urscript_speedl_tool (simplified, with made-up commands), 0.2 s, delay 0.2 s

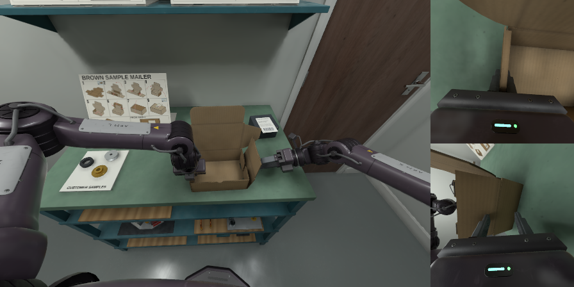R 171 499 365, -91 41 7, 41 86 31, 55. L -93 553 361, -2 94 35, 100 0 6, 9. Base. Head 6 46. Camera 577, 0 72 69, 100 0 0

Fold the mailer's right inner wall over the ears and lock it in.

right: speedl(in_tool([-0.001, -0.052, 0.079, -0.15, 0.17, -0.30]), a=5)
right: rq_move(127)
left: speedl(in_tool([0.000, 0.000, 0.000, 0.00, 0.00, 0.00]), a=5)
left: rq_move(255)
set_base([0.000, 0.000, 0.00])
set_head([0.00, 0.00])
